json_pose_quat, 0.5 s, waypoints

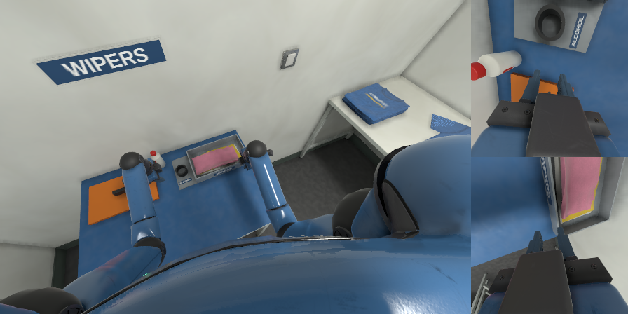R 498 -182 106, 33 5 -94, 94 13 33, 32. L 551 235 89, 20 -10 -97, -97 -14 -18, 37. Base. Head -16 58. Camera 96 -19 853, 51 -14 -85, -27 -96 0
{"right": {"position": [0.498, -0.182, 0.106], "rotation": [0.109, 0.647, 0.744, 0.126], "gripper": 0.032}, "left": {"position": [0.551, 0.235, 0.089], "rotation": [0.027, -0.746, 0.656, -0.109], "gripper": 0.037}, "base": [0.000, 0.000, 0.000], "head": [-0.276, 1.014]}

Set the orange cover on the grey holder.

{"right": {"position": [0.446, -0.202, 0.109], "rotation": [0.105, 0.648, 0.745, 0.123], "gripper": 0.036}, "left": {"position": [0.551, 0.361, 0.082], "rotation": [-0.043, -0.747, 0.656, -0.101], "gripper": 0.047}, "head": [-0.274, 1.012]}
